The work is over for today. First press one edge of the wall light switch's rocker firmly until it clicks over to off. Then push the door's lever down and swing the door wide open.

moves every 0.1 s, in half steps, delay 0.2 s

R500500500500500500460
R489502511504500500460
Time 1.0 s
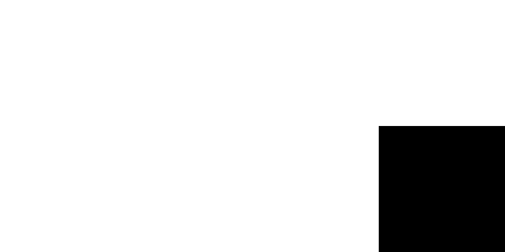C520 R499604549526592470420504441128e375488517

R473508531510500503460
R455510552514502503460
R445514565518502504460
R436516576522502504460
R427518583525500507460
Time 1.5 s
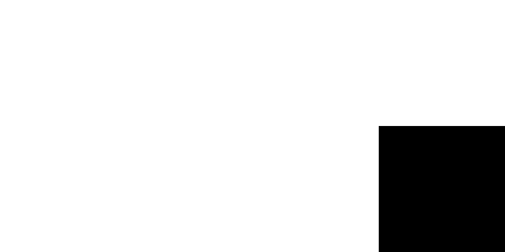C520 R492607558524594478419507442085e371487516

R425520591527500507460
R425520591527502507460
R423520591525502507467
R423518591525502507500
R423520591527500507500
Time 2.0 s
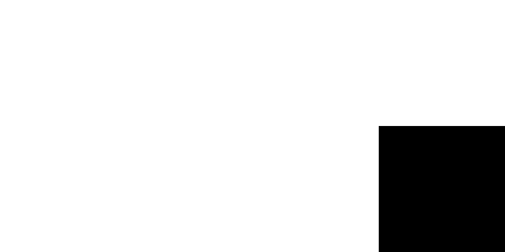C520 R473612581521598497418516445002e364487513

R425520591527500507500
R425518591525500507500
R424518593525502507500
R423518591525502507500
R423518591525500507500
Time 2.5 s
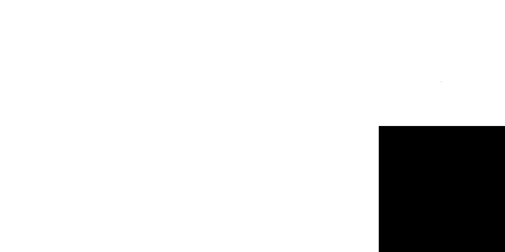C520 R454617604517597517416523451002e360487511

R424518593523500506500
R424520593523500506500
R425520591523500506500
R425518591521500506500
R426516593521500506500
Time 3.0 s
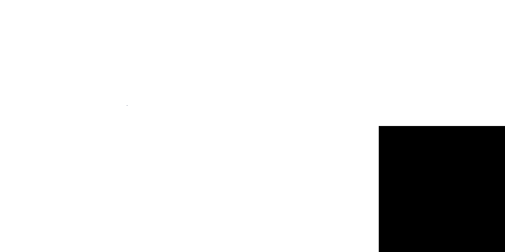C520 R435622627514593534415529456002e360488513

R426518595521500506500
R426518593521500506500
R426518593521500506500
R426516593520500504500
R428516593520500504500
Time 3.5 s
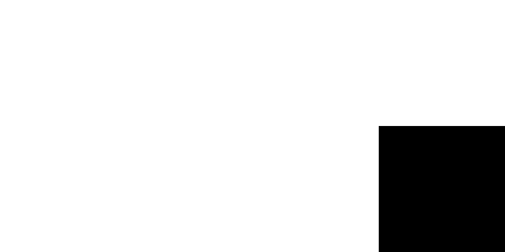C520 R418626648511587547413532462002e361490518

R428516597518500504500
R430516595518500506500
R430518595516500506500
R432514598516500504500
R434516600516500504500
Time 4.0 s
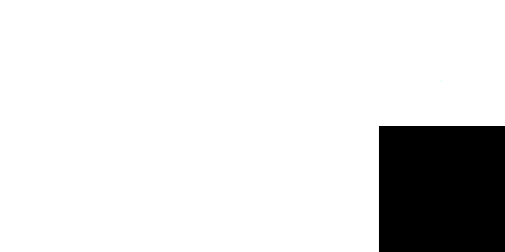C520 R399631674509580560412534468002e363494534

R435514602516500504500
R441512603514498503500
R445512605512498501500
R451512610512500501500
R458508614512500501500
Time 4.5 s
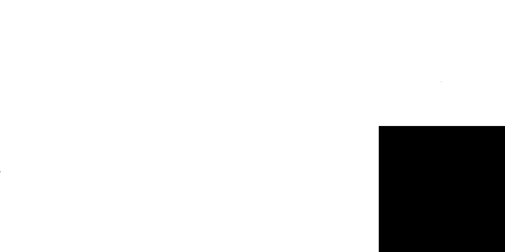C520 R384636700507573567411535471002e363501552

R473506608508500503500
R488504599506500503500
R500500584
R507498567504500500500
R511494551
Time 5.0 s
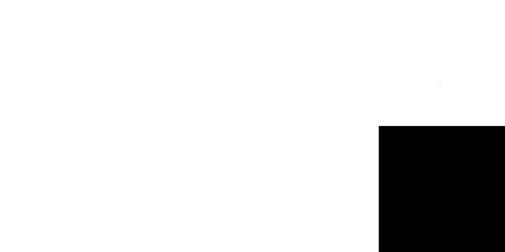C520 R379639725506570571410535473002e363508572

R511496535
R508498523
R505498515
R505498511
R505498509
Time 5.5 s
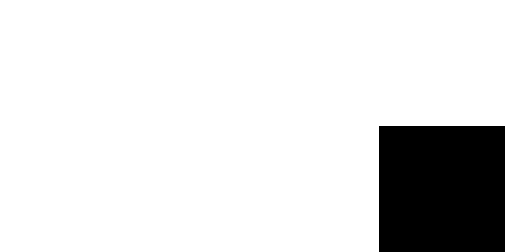C520 R381638734506569572410536473002e364511579

R503498508
R503500508
R503500510
hold
hold
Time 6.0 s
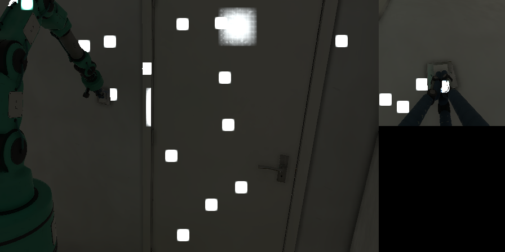C520 R381638735506569572410536473002e364511580

R501500490
R499502468
R508508441500504502500
R522508426497508506500
R548518422493510509500e515484455
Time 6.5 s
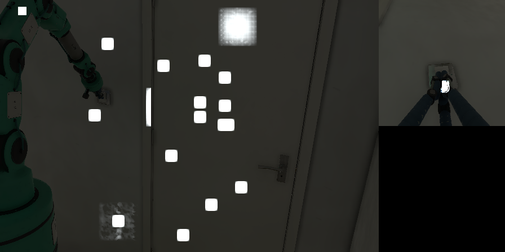C520 R382639729507569572410536475002e364512574

R568522420489512509540
R584524426485512511540e530474483
R591526431483514510540
R599526434481514510540
R601524438481516510540
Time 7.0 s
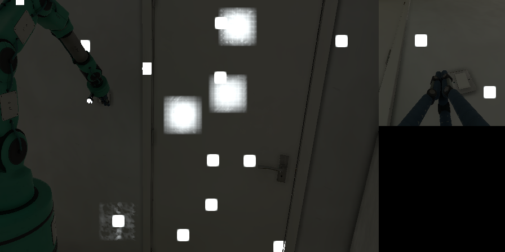C520 R398644710508575565405526481018e369508565

R604526442483516508526
R606526444483516508500
R608522447485516509500
R608522451487518507500
R608522451491518507500
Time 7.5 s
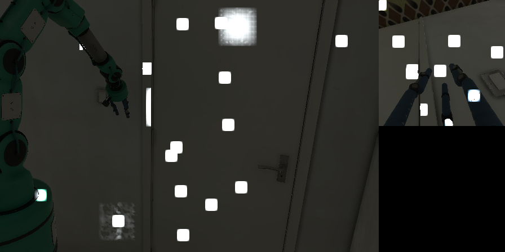C520 R424649696508584554402515491068e380505566

R607518453495518506500
R609518455497518506500
R609518457500516504500
R609518457502516504500
R609518457502518504500
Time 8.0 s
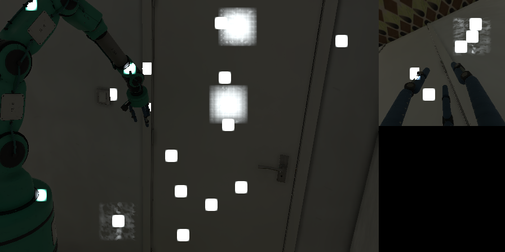C520 R452654684510586549401509505068e392508565

R609516457502518504500
R609516459500518504500
R611516459502518504500
R608514461502518504500
R608514461502518504500
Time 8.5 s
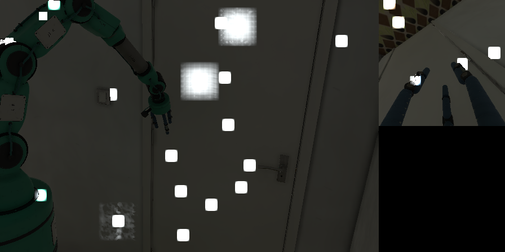C520 R480659673513586549402503520068e405513563

R610514463502518504500
R610516463502518504500
R610514463502518504500
R610514463502518504500
R608516463504518504500
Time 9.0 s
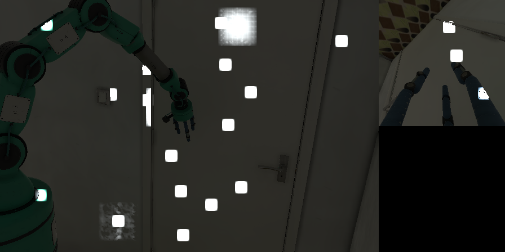C520 R508662663516586548406498535068e420520562

R610516465506518505500
R610516465506518505500
R612516467508518503500
R610518467508518503500
R610518467510518503500
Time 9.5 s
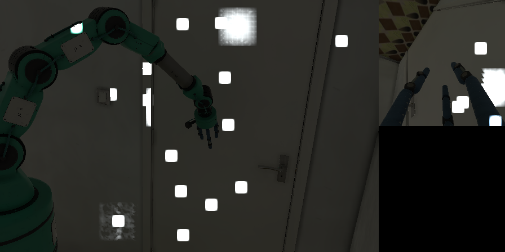C520 R536667654519585549413491549068e435530560

R611520471510518503500
R611522473510516503500
R611522473510516503500
R613526475510518503500
R610530481510518505500
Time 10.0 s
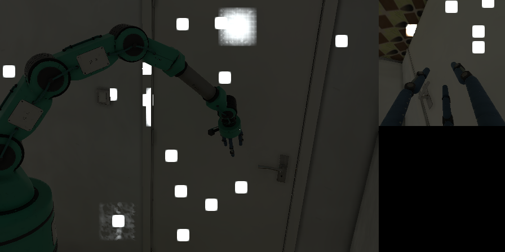C520 R564672646522582552422483560068e452544557

R608536487508518505500
R607542493506516505500
R600552502504514504500
R589560513504510502500
R568564523
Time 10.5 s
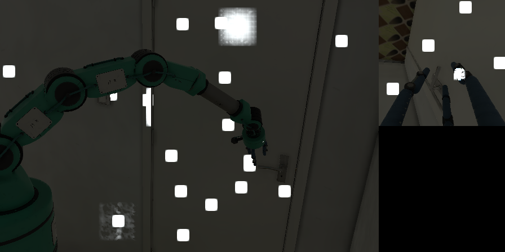C520 R589681643524581553431476568068e465561556

R551562529502504498500
R533552531
R521544530
R512532525
R506522519
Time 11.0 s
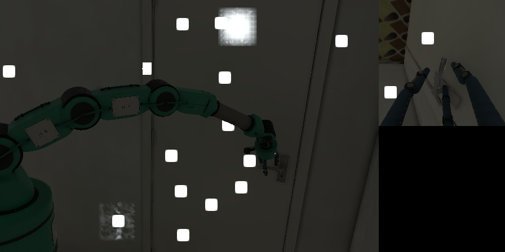C520 R604697649525581553434474571068e477591561

hold
R500502504500500498500
hold
R500498500500500498460
R500500500500500500460
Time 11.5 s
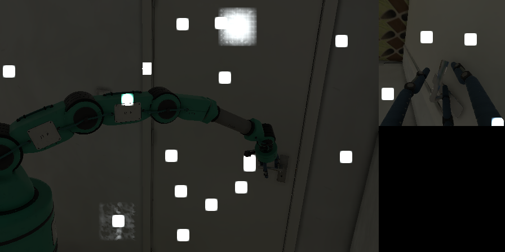C520 R605700652526581553434475571068e477595562

R500500500500500500460
hold
R500500500500500500460
R500498500500500500460
R500494502500500500475
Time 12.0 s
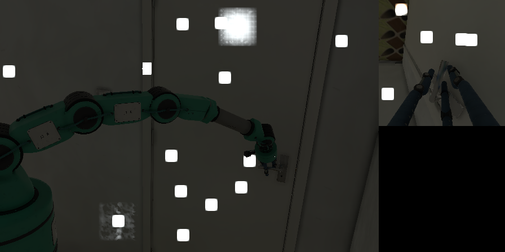C520 R605700651526581553434475571025e477595562

hold
hold
hold
R500500500497498490500
R502506500492498481500
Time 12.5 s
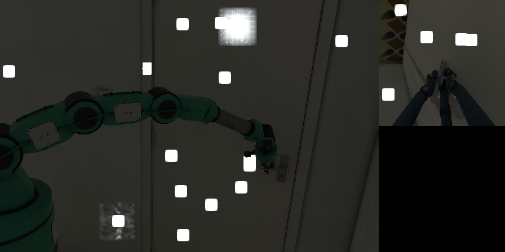C520 R605700651526581553435474571024e477595562

R504512500489498473500
R504516498485498468500
R506516499485498466500
R506516499485498466500
R506516499485498466500
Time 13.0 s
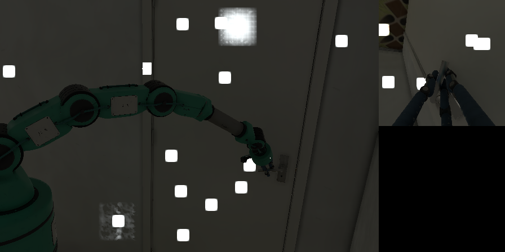C520 R606704651544576547431495572023e473589565

R508516499485498466500
R508516497485500466500
R508514497485500468500
R506512499486498475500
R504510496490498481500
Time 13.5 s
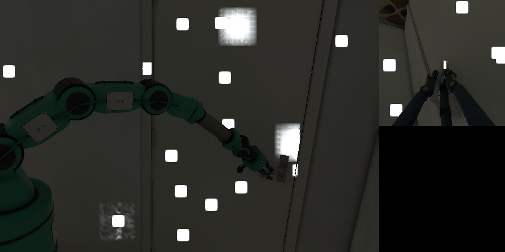C520 R609709650565565539434522572023e468590569

R495506487493500487500
R487504473494504495500
R475502453496506500500
R466502438496508500500
R455500425499512506500
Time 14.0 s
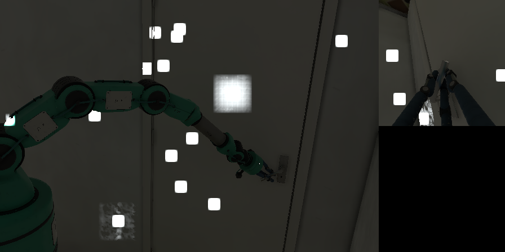C520 R608710645571561535439530573023e466588569

R446498416501514512500
R435494409504516517500
R427494404506516519500
R421492404506518521500
R419490405506518521500
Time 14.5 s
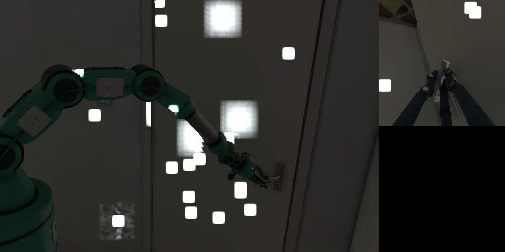C520 R595708625569566529448519583023e460572560

R415490409508518523500
R412488413510518521500
R408488414510518521500
R408488418508518519500
R403488422508518519500
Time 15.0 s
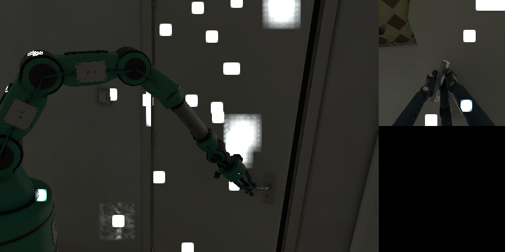C520 R574705602561575525463500593023e448556548

R403490424508516519500
R399490427506516517500
R397492429505516515500
R396494435503516512500
R394494437501516510500
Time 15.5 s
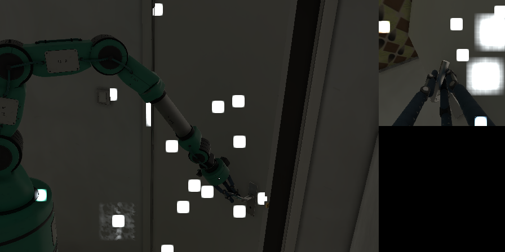C520 R550702583554581522482486597024e432545536

R389496441497516510500
R389498447495516508500e468434495
R388498451495516508500e460446496
R386498454495516508500
R381498460495516508500
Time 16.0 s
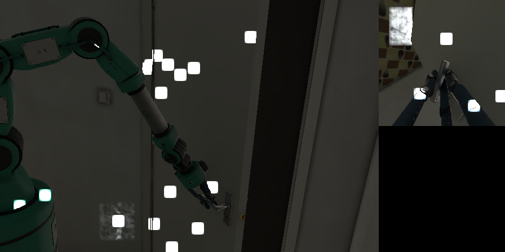C520 R524701568552585513502483599024e419533531

R381500464495516508500
R381498468495516508500
R380498474497516506500
R379498480497516506500
R377498484497514508500
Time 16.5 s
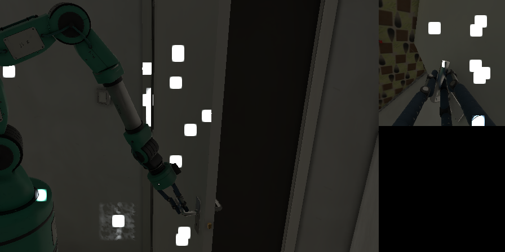C520 R497701558549587505520483597024e409524530

R377498488497514508500
R378498494497514506500
R380498498497514506500
R383498502497514506500
R397498508497512506500
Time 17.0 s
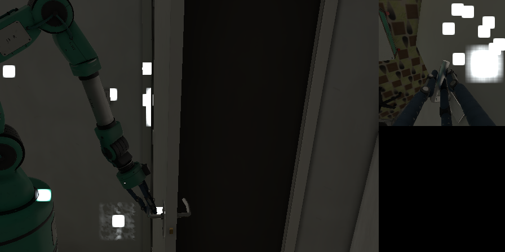C520 R464701553547588495540484590024e393516532

R411496509498508504500
R431496511500506504500e473486513
R447496511500502504500e479488510
R465496511498500504500e491490511
R479496510
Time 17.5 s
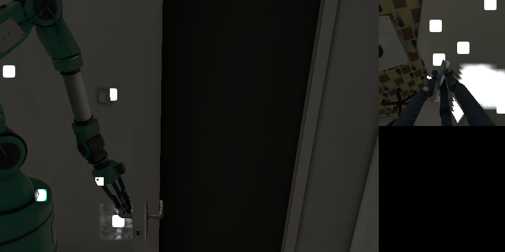C520 R443701553545589491551483584024e384513535

hold
R497496508498494504500
R499496508498494504500
hold
R500500500500500500500
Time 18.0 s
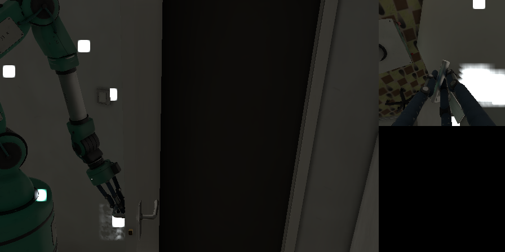C520 R440701553545589490552483583024e382512535

hold
hold
hold
R500500500500500500500
hold
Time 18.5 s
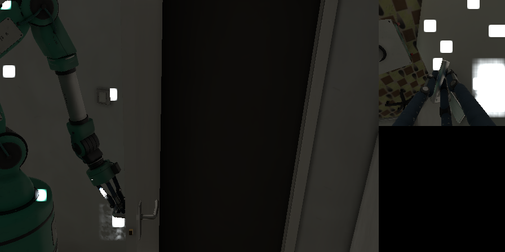C520 R440701553545589490553482583024e382513535

hold
hold
R498498500500500502534
hold
hold
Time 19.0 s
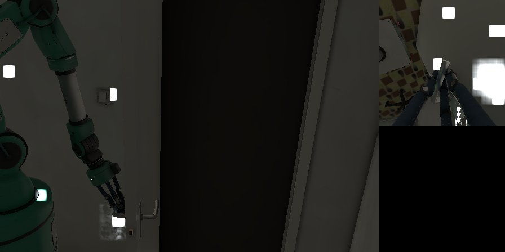C520 R440701553546588490553482583023e382513534

R500498500
hold
hold
hold
R494488503498496502500
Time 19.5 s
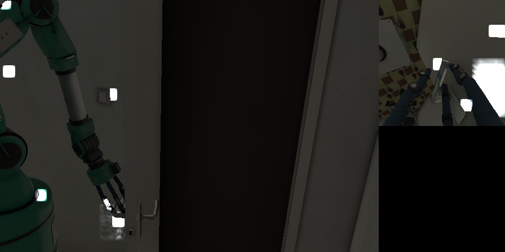C520 R440701553545589490553482583060e382513535

R483468510496492504500
R473448509496496504500
R464436500
R456442473500512502500
R450456441502524504520
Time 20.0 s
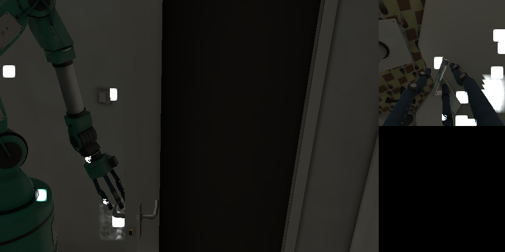C520 R435692555544589489551485585061e378504533

R452476421500532504500
R458492419500532504500e479486468
R465500430498524502500
R472502441498516502500
R482500460
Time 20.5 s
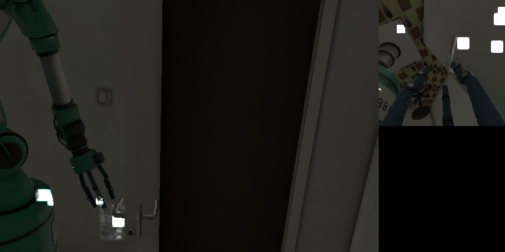C520 R424686538538590482569485571081e370497523

hold
R499500494
hold
hold
hold
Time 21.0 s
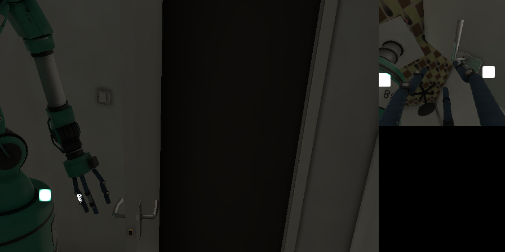C520 R422686533537591480571486569081e369496521

hold
hold
hold
hold
hold
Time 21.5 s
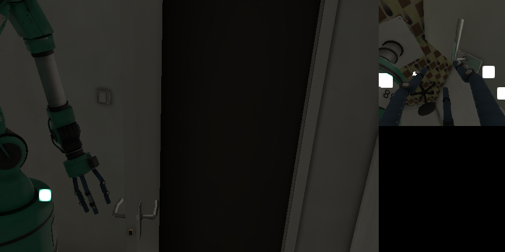C520 R422686533537590480571486569081e369496522

hold
hold
hold
hold
hold
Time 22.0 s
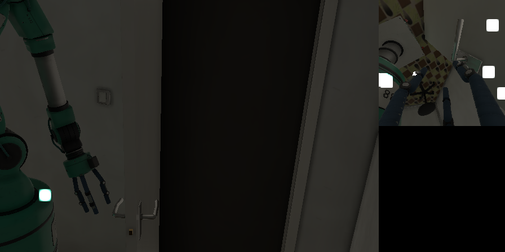C520 R422686533537590480571486569081e369496522

done
